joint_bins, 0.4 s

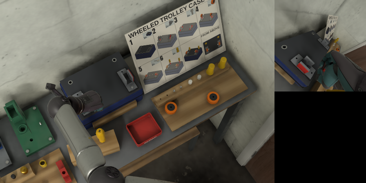R joints -73 69 -52 65 12 67 97, 531 350 917, 0 0 -100, 53 -85 0, 0, tips 17 34 106, 19 56 107, 6 44 71, -10 41 63, -21 39 57. Torso joints 715. Base. Camera -82 262 2330, 42 -6 -91, -17 -99 -1

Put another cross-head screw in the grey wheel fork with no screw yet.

129 134 130 122 129 129 133 0 128 128 128 128 128 128 128 128 128 128 128 128 128 128 128 128 128 128 128
